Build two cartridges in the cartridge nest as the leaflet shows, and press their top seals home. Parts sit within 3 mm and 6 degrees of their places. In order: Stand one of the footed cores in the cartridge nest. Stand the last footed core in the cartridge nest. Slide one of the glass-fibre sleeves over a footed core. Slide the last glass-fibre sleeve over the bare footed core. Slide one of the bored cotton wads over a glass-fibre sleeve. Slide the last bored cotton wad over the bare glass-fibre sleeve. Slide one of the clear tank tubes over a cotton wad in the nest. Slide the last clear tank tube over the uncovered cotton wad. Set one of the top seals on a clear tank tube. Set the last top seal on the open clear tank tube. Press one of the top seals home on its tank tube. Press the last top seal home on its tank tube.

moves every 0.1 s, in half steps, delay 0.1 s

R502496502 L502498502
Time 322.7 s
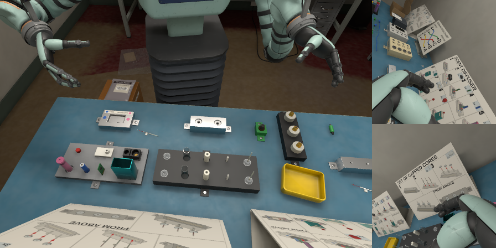C555 R436582351597520489482539409081t513490603i518589604m503590605e371594440 L569579339463514408411466530081t513510603i518411604m503411605e584626424

Lm500501500
Li498500500m500516499
R500498504 L500496504i496500500m500537488
Li496500500m501548468
Li497500500m502537463
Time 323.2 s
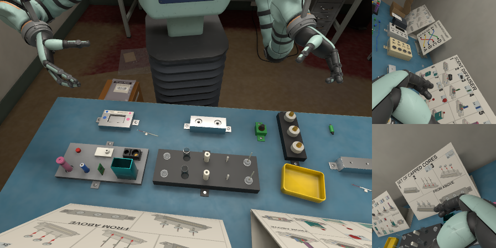C555 R436582351597520489482539410081t513490603i518589604m503590605e371594440 L569579339463514408411466530074t513510603i515411604m503436600e584626424

Lm502518471
Lm501505487
Lm500502494
Lm500500496
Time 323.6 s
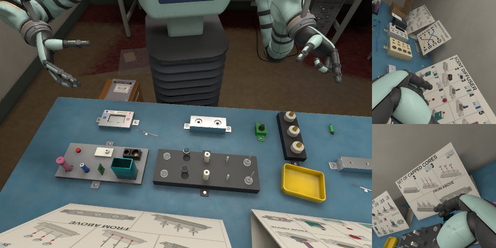C555 R436582351597520489482539410081t513490603i518589604m503590605e371594440 L569579339463514408411466530061t513510603i513411604m505463566e584626424

Rm500499500
Ri498500500m500484499
Ri496500500m500463488
Ri496500500m501452468
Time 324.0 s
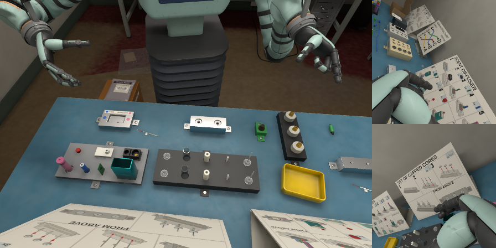C555 R436582351597520489482539410081t513490603i517589604m503581605e371594440 L569579339463514408411466530061t513511603i513411604m505463563e584626424

Ri497500500m502463463
Rm502482471
Rm501495487
Rm500498494
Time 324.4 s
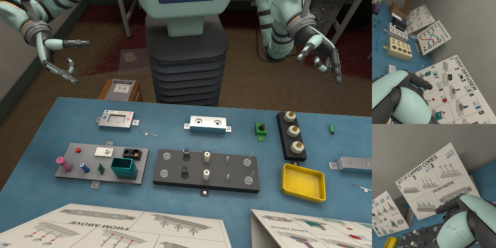C555 R436582351597520489482539410061t513490603i513589604m505537568e371594440 L569579339463514408411466530061t513511603i513411604m505463563e584626424

Rm500500496
R508500499t500506501i499495501 L500504500t500494501i499505501
R518504498496498502500t500509500i499490498 L496514498502504498500t500491500i499510498
R536518494495494505500t500511495i500488494 L490536497505508491500t500489495i500512494
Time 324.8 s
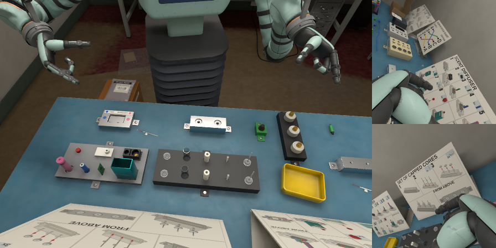C555 R437582350597520490482538409057t513492604i513586605m505537563e371594440 L569580339463515408411466530057t513508604i513414605m505463563e583626424

R555536487491488509500t500513488i500487487 L483562496506512485500t500487489i500513488
R569550486486484514500t500512487i500489488 L481576492508518481500t500488487i500511488
R575556483484482514500t500511491i500490493e534548452 L481580490511520476500t500489490i500510492
R576560483482480516500t501511495i501490497e542552451 L479578490513522474500t501489495i501510497
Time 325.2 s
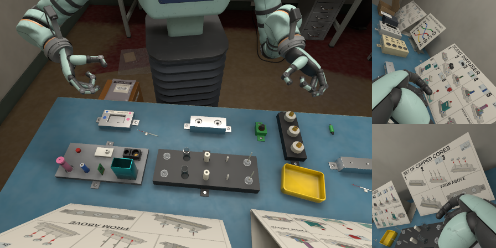C555 R449592347596527497489529405032t513508593i513569593m505537563e374599432 L564595337456525414411475538033t513492594i513431593m505463563e583629433

R576562483480478519500t500504500i501497499m500500499e545548452 L479576490511522476500t501490498i501510500
R575564483480478519500t501512497i502489496m500500497e547544454 L481574490511522476500t501488499i501512500
R573564485480478519500t500503499i500498500m500499500e551540456 L478572488513522474500t501491500i501505500
R573566485480478519500t500502499m500500501e554538459 L476574485513522474500i501505500
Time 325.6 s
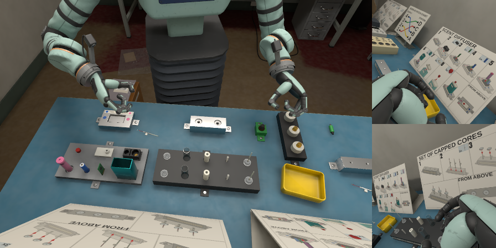C555 R465607343591540508503515401017t514518591i514559590m505537561e384610422 L559613334449542425415489551014t514480590i514443592m505463563e586629439

R573566483482478518500e556534461 L474578481511522476500t500496500i500503500
R567564484484482516500t500504499i501494498m500500499 L471576475510518479500t499504500i500505499m500500499
R559560487486486514500t500500501i500501500m500500499 L468566470508514483500t500496497i502512495m500500497
R545548491489490509500m500499500 L471548473507510489500t500499500i500501500m500501500
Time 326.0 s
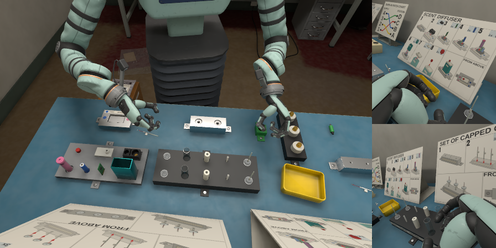C555 R481622339584552516517503401015t513520590i514558590m505537562e395617413 L553631329448556436422499563009t514477591i515448591m505463562e587628438

R528532495495494505500m500500501 L480526480t501495498i501503498m500501500
R512516499496496502500t500498500 L489510491t501500501i499494502m500500502
L494500499t500500501
Lt500501501i499496502
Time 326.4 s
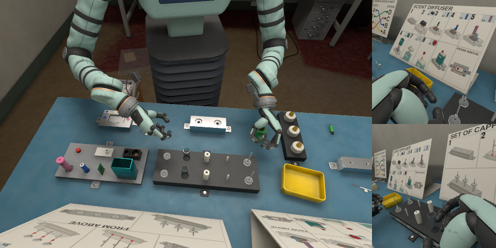C555 R486629338581556518522499402018t513518591i514561591m505536563e401620410 L549637325448559439424500565004t515473590i515450590m505464562e584628433

hold
R500498502
hold
R500496502 L502496502
R500494504 L502494504
hold
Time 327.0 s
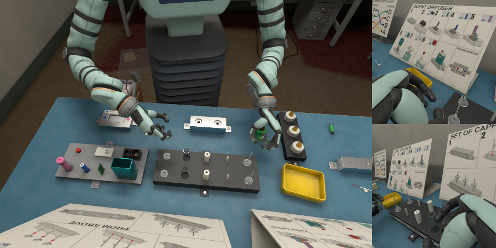C555 R486629338581556518521500402018t513518591i514561591m505537563e401620411 L549637325447559439424500565006t515474590i515447592m505463563e584628433

hold
hold
L498496496e491504495
L491500491
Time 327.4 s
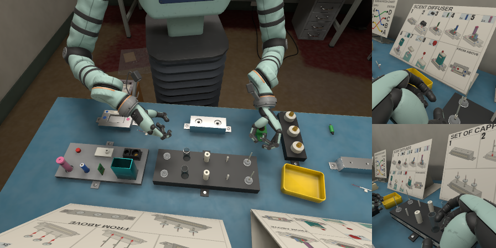C555 R486629338581556518521500402018t513518591i514561591m505537563e401620411 L549637325448559439424500565006t515474590i515447592m505463563e585628433

L481520480
L474538471500502498500
L475536473
L479524478
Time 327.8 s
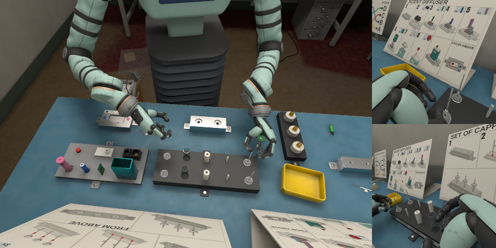C555 R486629338581556518521500402018t513518591i514561591m505537563e401620410 L544643320447560440425500566006t515474590i515447592m505463563e580629430

L486512486
L493506493
L498502498
hold
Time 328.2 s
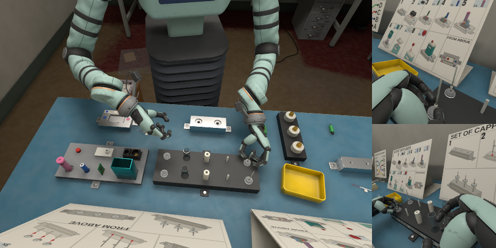C555 R486629338581556518521499402018t513518591i514561591m505537563e401620410 L541646317447560440425500566006t515474590i515447592m505463563e576629427

hold
Lt500497500i500503500
L500496502t500494500i501505500
hold
Lt500499499i500501499m500500499
Lt500500499i500501499m500500498
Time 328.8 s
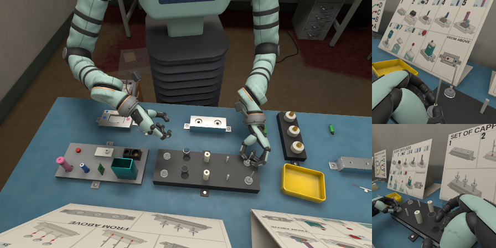C555 R486629338581556518521500402018t513518591i514561591m505537563e401620410 L541646317447560440425500566000t515469590i516451592m505463563e576629427

Lt500502500i499500500m500500499
Lt500501500i500502500
Lm500500499
Lt500499500m500500498
Lt500500501m500500501
Lt500498500i500501500m500500501
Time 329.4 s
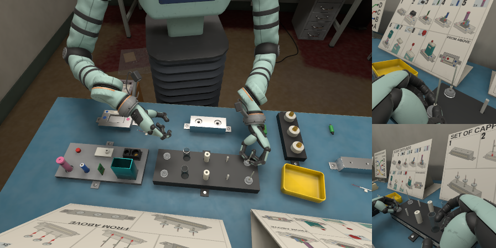C555 R486629338581556518521499402018t513518591i514561591m505537563e401620410 L541646317447560440425500566000t515470590i516453591m505463560e576629427

Lm500500499
Lt500499500m500500501
Lt500499499m499500500
Lm500500499
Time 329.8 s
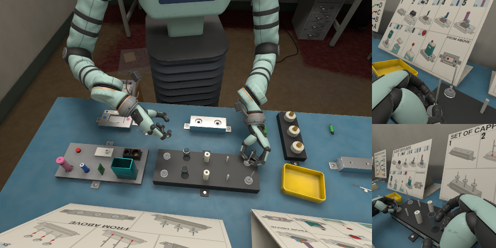C555 R486629338581556518521500402018t513518591i514561591m505537563e401620410 L541646317447560440425500566000t515469590i516453591m505464561e576629427

Li500501499
L500494502t500499500m500500498
L500486502
L500474502i500501500m500500499
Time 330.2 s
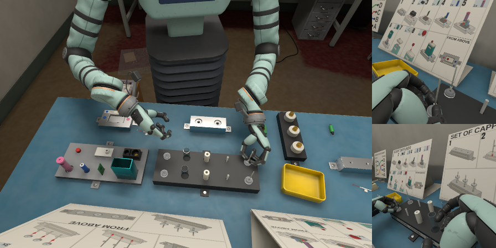C555 R486629338581556518521500402018t513518591i514561591m505537563e401620410 L541645317447560440425500566000t515469590i516454591m505464559e576629427

L498462504
L495456509m500500499
L479458525500506500500e501500506
L459466543500512500500e498506518
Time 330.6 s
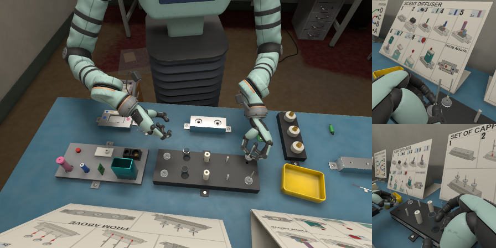C555 R486629338581556518521500402018t513518591i514561591m505537563e401620410 L540638318447560440425500566000t515469590i516454591m505463559e578628426

L445474559498514500500
L438482568500518500500
L436486570500522500500
L436492570500522502500
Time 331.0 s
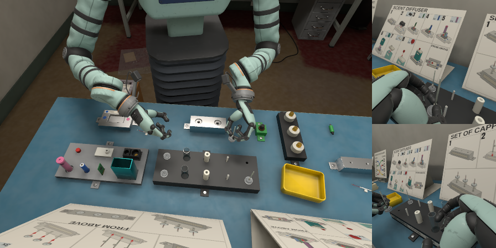C555 R486629338581556518521499402018t513518591i514561591m505537563e401620411 L528633332440560447434501575000t515469590i516454591m505464558e577630431

L436496572500522502500e494508535
L436498570500520500500
L439500566500518500500
L446504557500514502500
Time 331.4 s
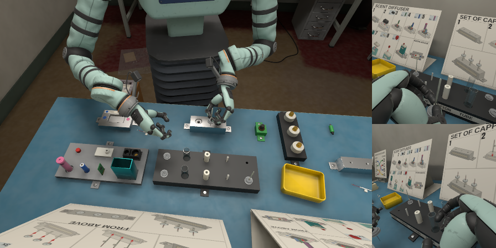C555 R486629338581556518522499402018t513518591i514561591m505537563e401620410 L513633348433560456446501584000t515469590i516454591m505464558e576632439

L465510541500510502500
L483514522
L493514509
L498512504
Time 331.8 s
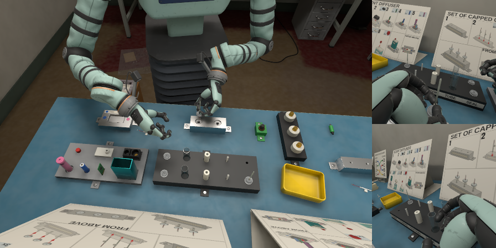C555 R486629338581556518521499402018t513518591i514561591m505537563e401620410 L506635355430559460451500587000t515469590i516454591m505464558e575633444

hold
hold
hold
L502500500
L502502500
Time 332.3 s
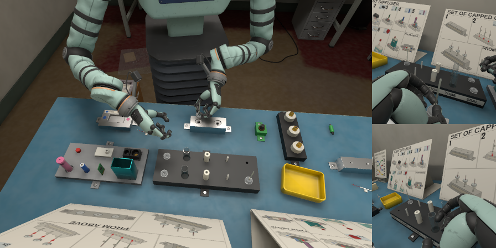C555 R486629338581556518521499402018t513518591i514561591m505537563e401620410 L506637355430559460451500587000t515469590i516454591m505464558e575633445

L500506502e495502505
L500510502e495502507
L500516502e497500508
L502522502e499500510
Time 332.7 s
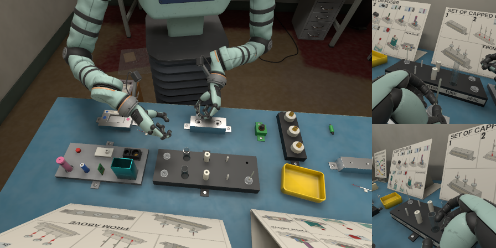C555 R486629338581556518521500402018t513518591i514561591m505537563e401620410 L506639355430559460451500587000t515469590i516454591m505464558e574633446

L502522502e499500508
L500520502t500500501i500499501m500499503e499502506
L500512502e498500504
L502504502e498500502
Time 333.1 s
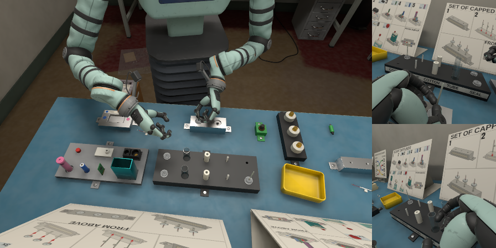C555 R486629338581556518521500402018t513518591i514561591m505537563e401620410 L506644355430559460451500587000t515468590i516454591m505463559e574633448

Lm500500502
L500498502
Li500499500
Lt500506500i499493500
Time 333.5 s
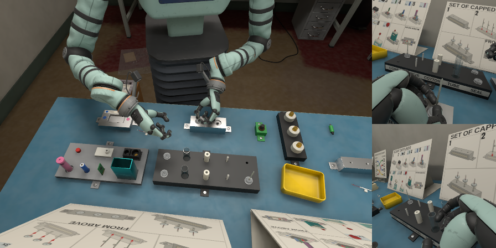C555 R486629338581556518521500402018t513518591i514561591m505537563e401620410 L507645355430559460451500587000t515469591i516453592m505463562e574633448

Lt500507499
Li499495500
Lt500502500i500499500
hold
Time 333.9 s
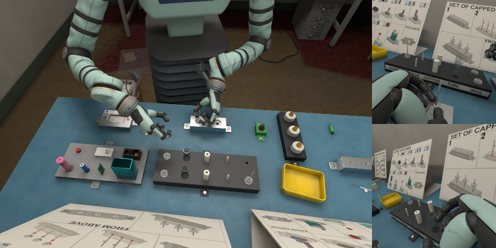C555 R486629338581556518521499402018t513518591i514561591m505537563e401620410 L506645355430559460451500587007t515474590i515447592m505463562e574633448

L502496502
L504488503
L509478507
L524466499500496500500
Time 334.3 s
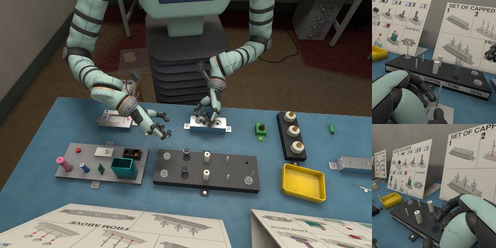C555 R486629338581556518521500402018t513518591i514561591m505537563e401620410 L507643355430559460451500587007t515474591i515447592m505463562e574633448

L540456483498490500500
L556462463498484502500
L566476442498480502500e507496471
L568488429498476502500e494498466
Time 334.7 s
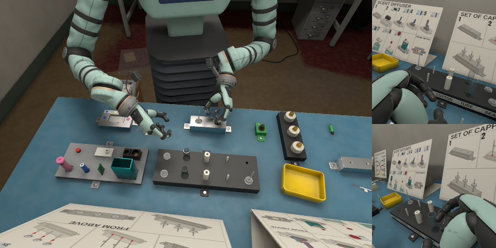C555 R486629338581556518521499402018t513518591i514561591m505537563e401620410 L517636349433559454443500582007t515474591i515447592m505463562e578632445

L568496425498472502500e488498463
L565502422498470500500e481498460
L561508420498470500500e474498455
L556512417496472502500
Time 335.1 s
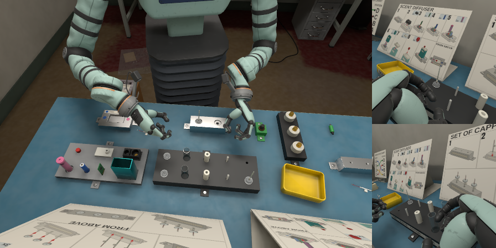C555 R486629338581556517521499402018t513518591i514561591m505537563e401620411 L532636331443557441428500569007t515474591i515447592m505463562e576632437

L550518415496474500500e487486439
L538524417498476500500e490482433
L523528423498480500500e489476429
L505526441500488500500e489478441
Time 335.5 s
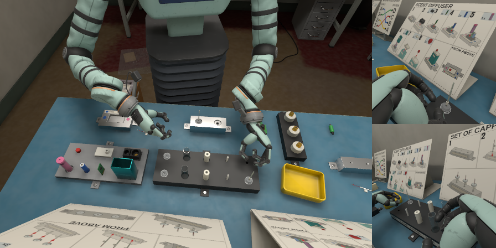C555 R486629338581556518521500402018t513518591i514561591m505537563e401620411 L541641311454555430416500555007t515474591i515447592m505463562e573629424

L493520463500494500500e491482457
L489514479e498486470
L493506489e504488479
L498502496e503492488
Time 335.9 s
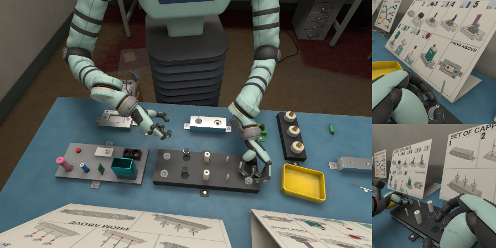C555 R486629338581556518521499402018t513518591i514561591m505537563e401620411 L540645303457555428414500551007t515474591i515447592m505463562e571625414

hold
hold
L498498502t500498500i500502500
L496498502t500494500i500505500
Li500505500
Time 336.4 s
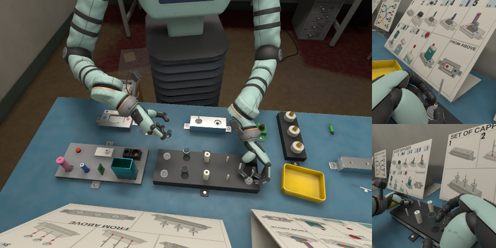C555 R486629338581556518521500402018t513518591i514561591m505537563e401620411 L540646303457555428414500551006t515474591i515447592m505463562e572624413

L500496502t500496500i500504500
Lt500502499i500501499
Lt500500499i500502499m500500499
Li500501500m500500501
Lt500499500i500502500m500501500
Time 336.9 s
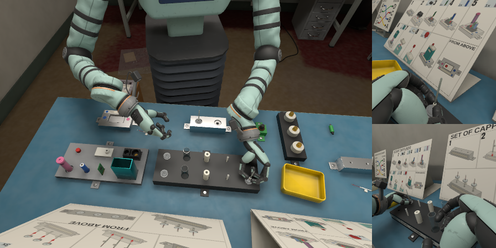C555 R486629338581556518521500402018t513518591i514561591m505537563e401620411 L540646303457555428414500551000t515470590i515452592m505463562e571624413

Lt500499500i500502499m500500499
Li500501500m500500501
Li500502499m500499500
L500496502m500500499
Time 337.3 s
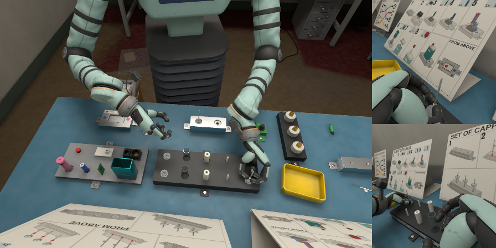C555 R486629338581556518521499402018t513518591i514561591m505537563e401620411 L540646303457555428414500551000t515469590i516454591m505463561e571624413

L500486502t500499499m500500497
L500472502
L500462504t500498500m500500498
L497456510500504500500
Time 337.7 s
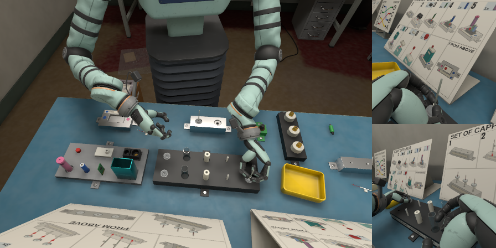C555 R486629338581556518521499402018t513518591i514561591m505537563e401620411 L539643303457555428414500551000t515469590i516454591m506463560e572624412

L490458535500510500500
L481466561500516500500m500500499
L475476580500522500500
L471482590498528500500
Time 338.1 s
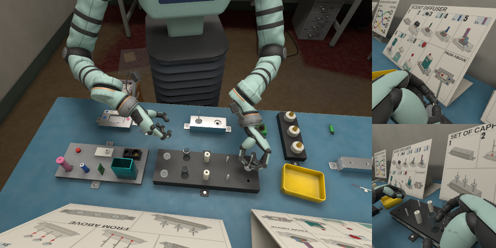C555 R486629338581556518522500402018t513518591i514561591m505537563e401620411 L537635310453555432418500557000t514469590i516454591m506463559e577624416

L469488592498532500500
L467492595500532500500i500501500
L467494595500532502500m500500501
L467498593500532502500t500499499e541496554
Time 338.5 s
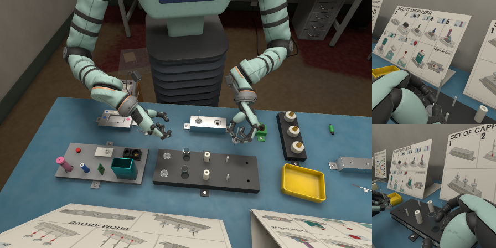C555 R486629338581556518522499402018t513518591i514561591m505537563e401620411 L530632330439555443432501573000t514468590i516454591m506463558e588625428

L470502586500528500500e530496551
L475506576500522500500m500500501e522496546
L480510555500514502500t501500500i500501500
L490514531500508502500m500500501
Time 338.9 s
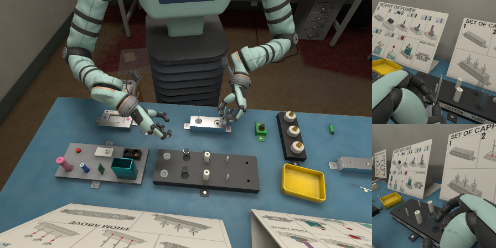C555 R486629338581556518522499402018t513518591i514561591m505537563e401620410 L524633350429555457448501586000t514468590i516454592m506463559e595625440

L495514513m500500501
L498512504
Lt499500500m500500501
hold
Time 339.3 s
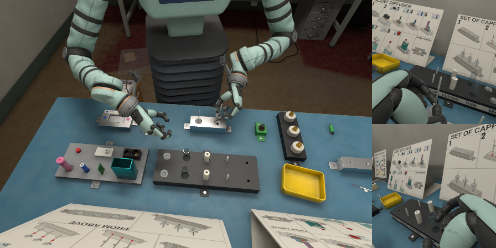C555 R486629338581556518521500402018t513518591i514561591m505537563e401620410 L522636354427555459451500587000t515469590i515454592m506463560e595625443

hold
L500498500498500498500
L500498500496500497500
L500500502494500497500
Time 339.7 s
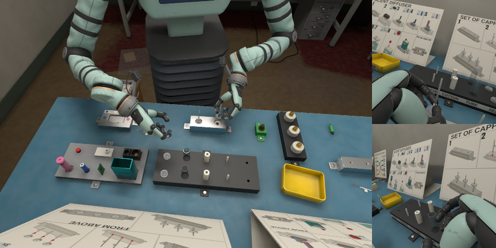C555 R486629338581556518521499402018t513518591i514561591m505537563e401620410 L522637353427555459451501587000t514469590i516454592m506464560e595625443

L500500502494500497500
L500498502494500497500
L500500502
L500504502498500498500
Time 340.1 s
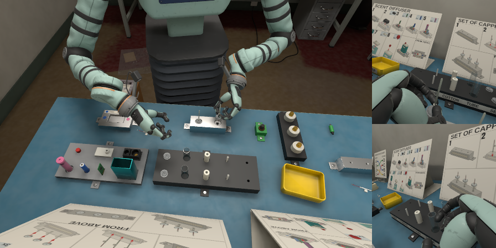C555 R486629338581556518521499402018t513518591i514561591m505537563e401620410 L522637353429555456451506587000t514469590i516454592m506464560e594626445

L500510502
L500516502t501500500
L500520502
L500522502
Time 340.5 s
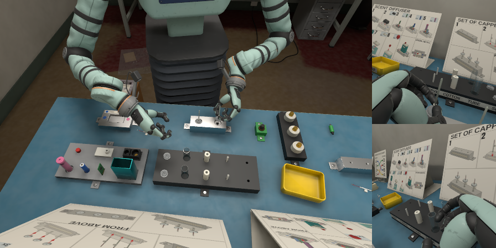C555 R486629338581556518521500402018t513518591i514561591m505537563e401620410 L522640353429555456451507587000t514469590i516454592m506464560e593626446

L500520502
L500514502
L500508502
hold
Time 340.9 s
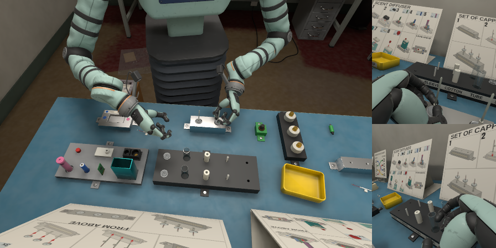C555 R486629338581556518521500402018t513518591i514561591m505537563e401620410 L522645353429555456451507587000t515469590i516454592m506464560e592627448

hold
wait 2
Li500501500
Lt500501500i500499500
Lt500502500i500498500
